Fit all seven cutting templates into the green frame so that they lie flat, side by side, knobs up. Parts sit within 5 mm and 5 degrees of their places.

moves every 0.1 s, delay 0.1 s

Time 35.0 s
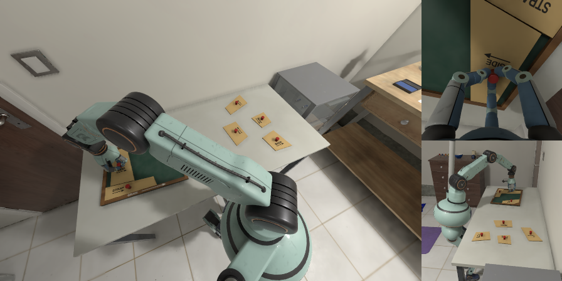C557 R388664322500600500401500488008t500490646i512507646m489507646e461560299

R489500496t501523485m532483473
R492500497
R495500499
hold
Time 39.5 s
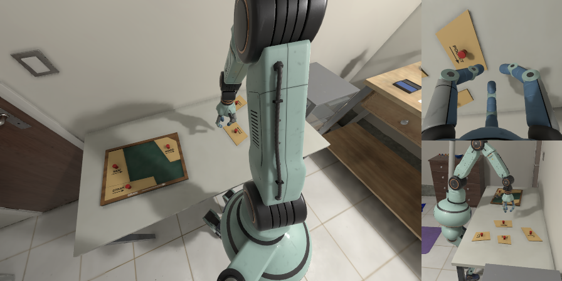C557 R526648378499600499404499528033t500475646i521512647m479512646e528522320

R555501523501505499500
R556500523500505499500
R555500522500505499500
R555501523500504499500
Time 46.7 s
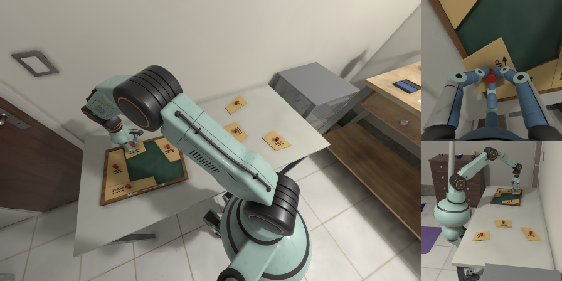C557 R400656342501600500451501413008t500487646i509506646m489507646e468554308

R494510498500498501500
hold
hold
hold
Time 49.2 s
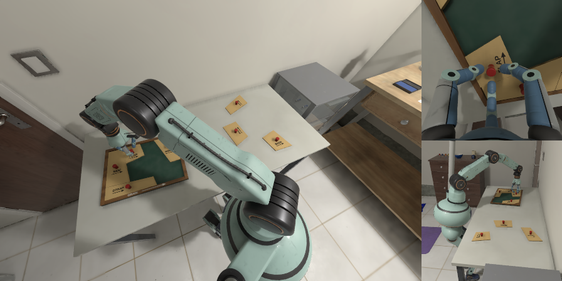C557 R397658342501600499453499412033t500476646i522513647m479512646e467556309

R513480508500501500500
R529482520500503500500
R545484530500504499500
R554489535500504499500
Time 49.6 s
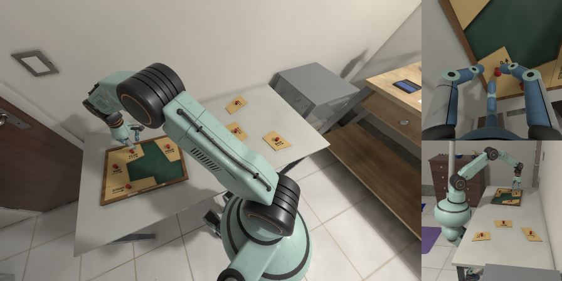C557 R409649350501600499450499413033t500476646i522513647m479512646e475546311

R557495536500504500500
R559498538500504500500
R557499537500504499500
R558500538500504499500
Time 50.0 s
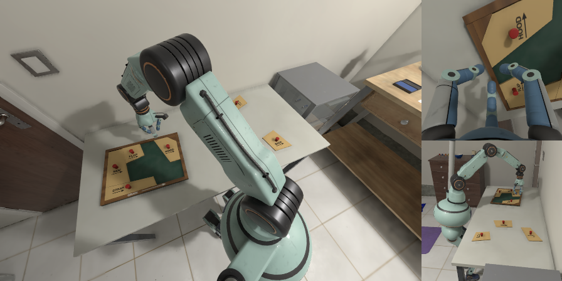C557 R435648366500600499445499417033t500476646i522513647m479512646e488538317

R558500537500504499500
R559500538501504499500
R559500538501504499500
R559500538501504500500
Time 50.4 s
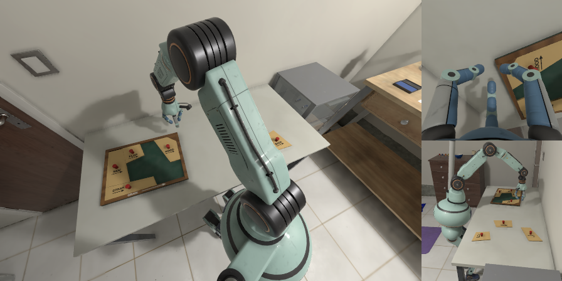C557 R460648382500600499440499420033t500476646i522513647m479512646e500535324

R557501537500503500500
R558500538500504499500
R558500538501504499500
R559500538501504499500
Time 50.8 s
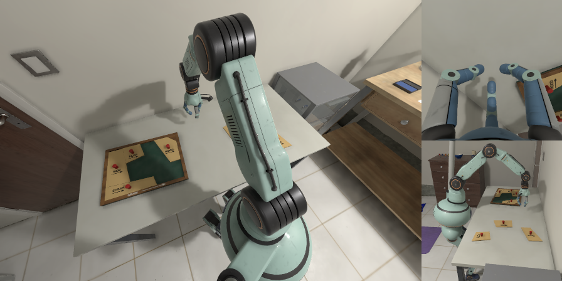C557 R486648398500600499435499424033t500476646i522513647m479512646e510536331

R559501537501504499500
R559500538501504500500
R557500536500504500500
R557500537501504499500
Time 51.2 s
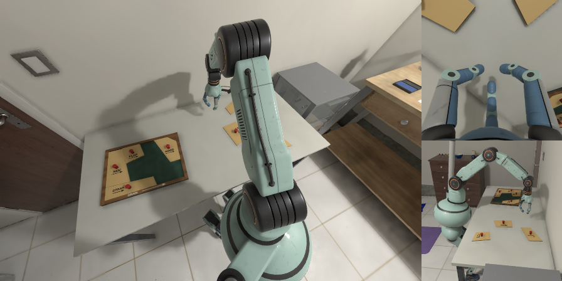C557 R511648414499600499431499428033t500476646i522513647m479512646e522542340

R558501538501504499500
R557504537501504500500
R554508534501504500500
R545513528501503499500
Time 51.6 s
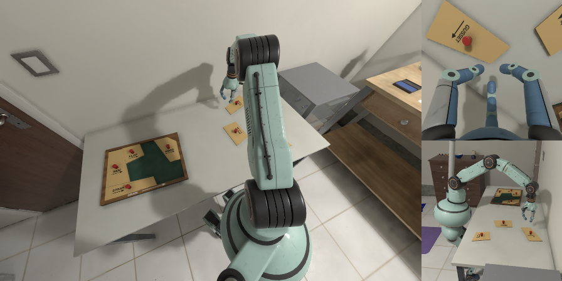C557 R536650430499600500427499432033t500476646i522513647m479512646e534554350

R534516522500502499500
R520515513
R509512506501501500500
R502506502
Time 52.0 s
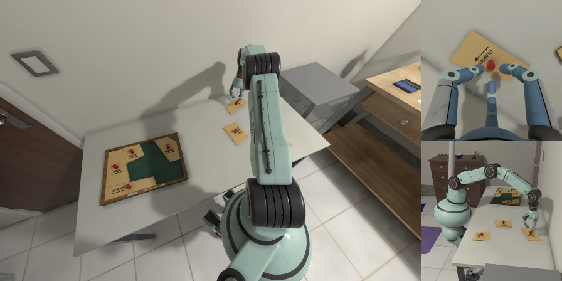C557 R546656437500600500425500434033t500476646i522513647m479512646e540564355

hold
hold
hold
R499503500
R499507500
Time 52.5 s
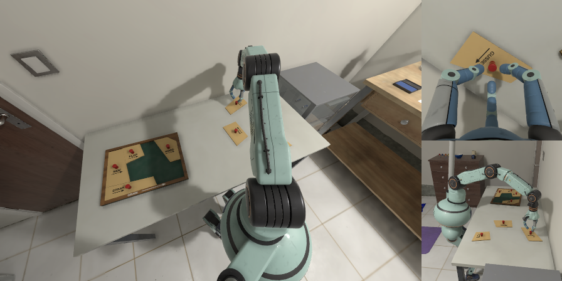C557 R546657437500600500425500434033t500476646i522513647m479512646e540564356

R499512500
R499516501
R499517500
R499514500
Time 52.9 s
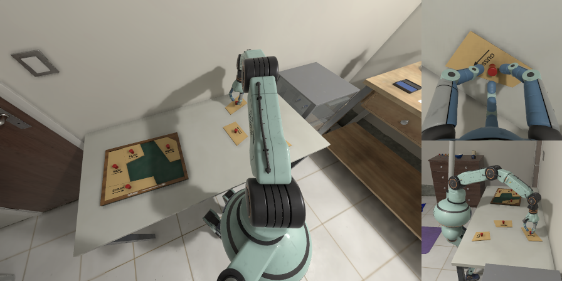C557 R546664437500600500425500434033t500476646i522513647m479512646e539567357

R500509500
R500505500t500505500i496498500m504498500
R500503500
Rt500505500i496497500m504498500
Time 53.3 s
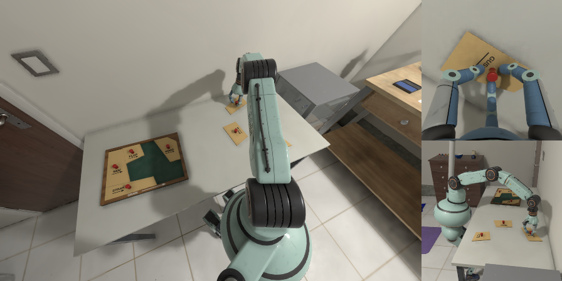C557 R546666437500600500425500434027t500479646i519511647m481511646e539569357

Rt500505500i496497500m504498500
Rt500505500i496497500m504498500
Rt500505500i495498500m504498500
Rt500505500i495498500m504498500
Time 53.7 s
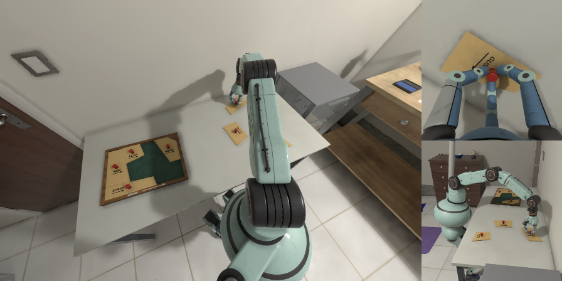C557 R546666437500600500425500434016t500485647i515508647m485509646e539569357

Rt500505500i495497500m504497500
Rt500499500i500500499m504497500
Rt500505497i492495495m507496496
Rt500516491i480488486m519489487
Rt500521488i475486483m523487483
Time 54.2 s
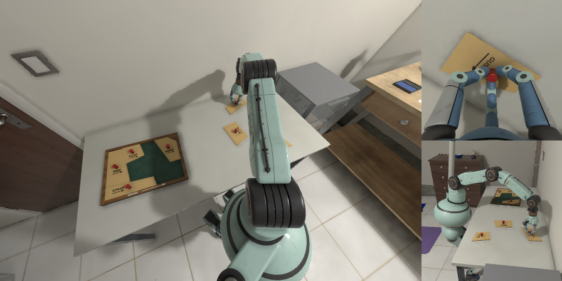C557 R546666437500600500425500434011t500487646i513507646m488507647e539569357

R500499500
R500494500t500518489
R500488499i477486484
R498483498500501500500t500518490
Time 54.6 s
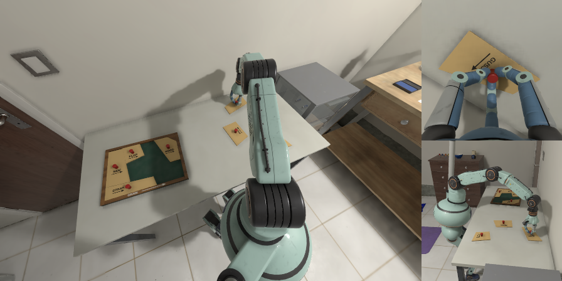C557 R546664437500600500425500434009t500489646i512508646m489506646e539567357

R494479495500503500500
R482475485500507500500t500520488i474484481m525486481
R470473475500512500500t500523486i471482478m528485478
R461479468499516500500t500525484i469481475m530484475
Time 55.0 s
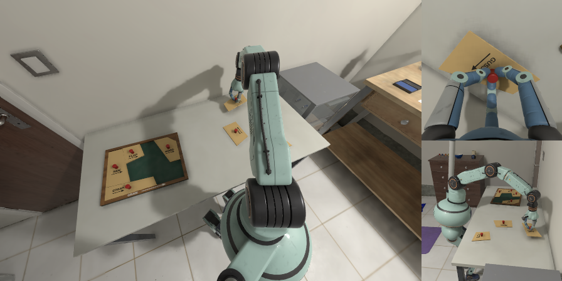C557 R540655432500600501420500440009t500489646i512507646m489506646e535555351

R457488464499518500500
R455495462499519500500
R456499463500518500500
R454500462500519501500
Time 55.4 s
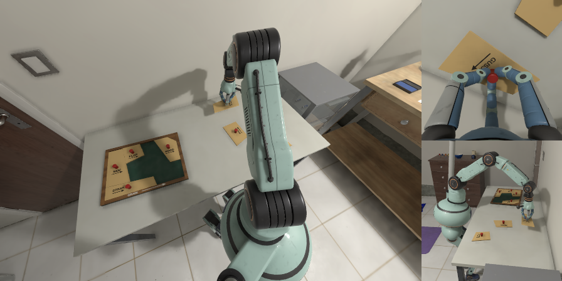C557 R522650417501600500407501463009t500489646i512507646m489506645e525542341

R454500462499519501500
R456500463499519500500
R456500462499519500500
R455499462499519501500
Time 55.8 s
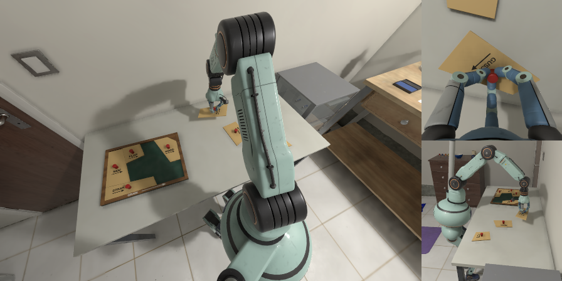C557 R502650400501600501400501491009t500489646i512507646m489506645e516534331

R455499463500519501500
R455500462500519501500
R455500462499519501500
R455500462499519501500
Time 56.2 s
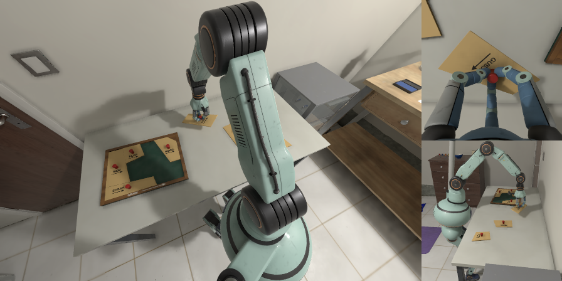C557 R482650384500600501402500520009t500489646i512507646m489506645e508530323

R456500463499519500500
R455500463499519500500
R454500462499519501500
R456500463500518501500
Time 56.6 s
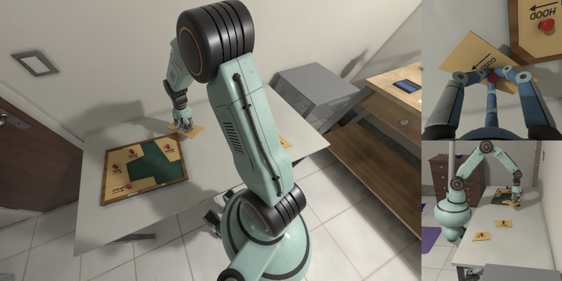C557 R462650368501600500412501547009t500489646i512507646m489506645e500529316

R456500462500519501500
R456500462499519501500i470480475
R457501464499518501500
R458506466499518501500
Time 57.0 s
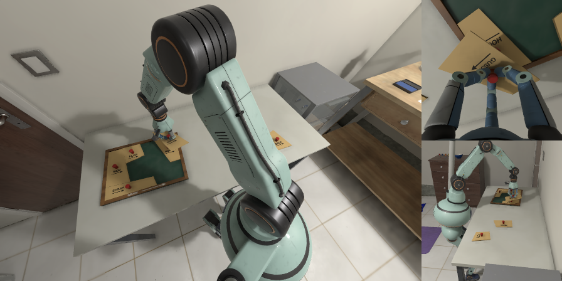C557 R443651351500600500428500569009t500489646i512507646m489506645e492530309

R463511469500516500500
R471516475500512500500
R479518482499509501500
R489514492499505501500
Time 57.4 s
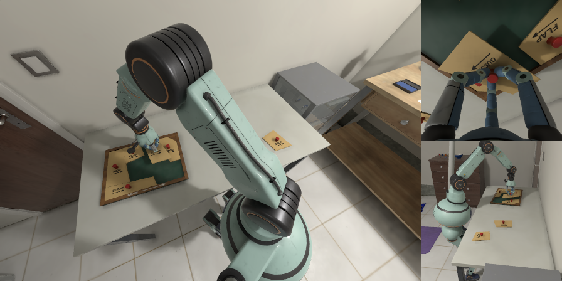C557 R429656339501600500444500583009t500489646i512507646m489506645e483535307

R496510497500502501500
hold
hold
hold
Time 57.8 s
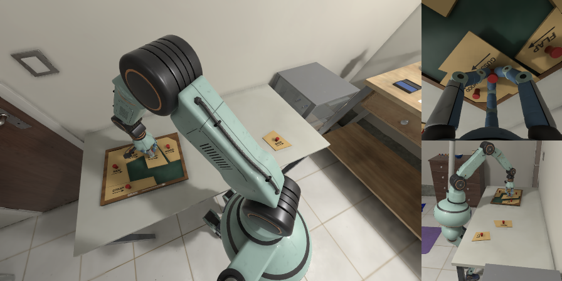C557 R426660337500600500447500585009t500489646i512507646m489506645e481537307

R502504501500497500500
R503508502500494500500
R502508502
R500506501
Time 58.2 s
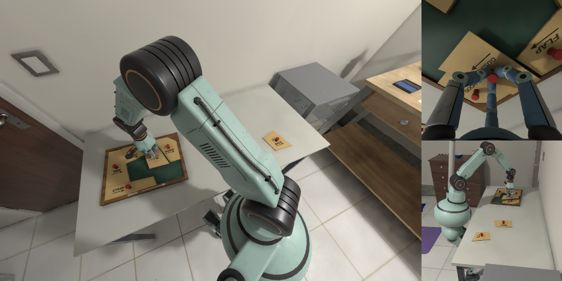C557 R427662338500600500443500582009t500489646i512507646m489506645e481538308

R500505500
R500505500m531485475
R498504503
R497502507
